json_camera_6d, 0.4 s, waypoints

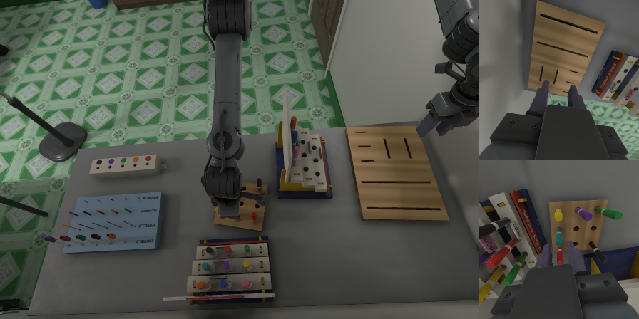R -15 143 717, 10 46 88, 2 -89 46, 32. L 501 -77 651, 9 46 88, -100 7 7, 39. Base. Camera 838, -10 -47 -88
{"right": {"position": [-0.015, 0.143, 0.717], "rotation": [-0.995, 0.024, 0.098, 0.025, -0.885, 0.464], "gripper": 0.032}, "left": {"position": [0.501, -0.077, 0.651], "rotation": [0.030, 0.883, -0.469, -0.995, 0.071, 0.069], "gripper": 0.039}, "base": [0.000, 0.000, 0.000]}

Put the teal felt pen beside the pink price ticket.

{"right": {"position": [-0.013, 0.158, 0.747], "rotation": [-0.995, 0.023, 0.097, 0.025, -0.885, 0.465], "gripper": 0.032}, "left": {"position": [0.502, -0.077, 0.651], "rotation": [0.030, 0.883, -0.468, -0.995, 0.071, 0.070], "gripper": 0.039}, "base": [0.000, 0.000, 0.000]}
